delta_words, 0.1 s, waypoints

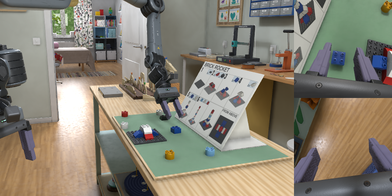R -305 302 614, 12 99 2, -54 8 -84, 94. L 113 350 1170, 30 67 -67, -91 0 -41, 44. Base. Camera 1235, 0 23 97, 100 0 0

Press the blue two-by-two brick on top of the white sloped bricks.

R up 1 L right 3 down 7 away 2 tipaway 0 B500500500
